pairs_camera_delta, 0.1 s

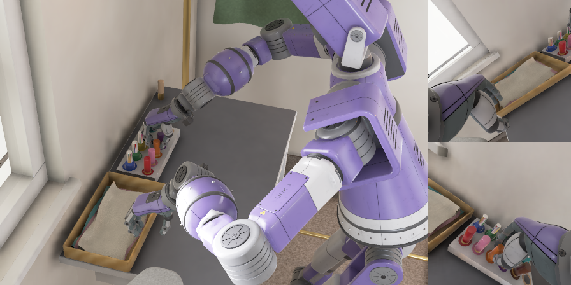R -163 4 1907, -8 77 63, -96 -22 15, 13, tips 14 33 124, 24 62 125, 6 60 125, -10 43 56. L -149 204 1584, -5 77 64, 97 19 -17, 42, tips 15 -18 124, 21 -75 125, 4 -75 125, -12 -76 122. Base. Camera 1281, 4 -78 -63

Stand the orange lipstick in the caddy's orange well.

R: position x=+0 y=+1 z=+2 grip=-13 thumb thumb_x=+1 thumb_y=+8 thumb_z=-2 index index_x=-1 index_y=-6 index_z=-2 middle middle_x=+1 middle_y=-4 middle_z=-2 ring ring_x=+0 ring_y=+0 ring_z=+0 | L: position x=+0 y=+0 z=+0 grip=+1 thumb thumb_x=+0 thumb_y=+0 thumb_z=+1 index index_x=+0 index_y=+0 index_z=+1 middle middle_x=+0 middle_y=+0 middle_z=+0 ring ring_x=+0 ring_y=+0 ring_z=+0 | base forward=+0 left=+0 turn_left=+0.0
